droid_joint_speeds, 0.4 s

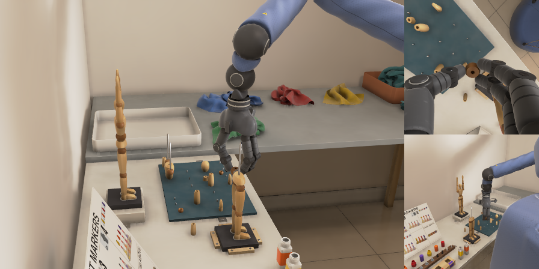R joints 115 30 -114 117 -71 14 18, 669 -96 134, 1 0 -100, -92 39 -1, 17, tips 0 -21 176, 15 18 178, -15 17 177. Torso joints 565. Camera 471 1027 709, 23 -89 -39, -97 -26 2

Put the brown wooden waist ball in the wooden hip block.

[0.25, -0.15, 0.17, -0.03, -0.11, 0.33, 0.02, 0.99, 0.000, 0.000, 0.000, 0.000, 0.000, 0.000, 0.000, 0.000, 0.000, -0.001]
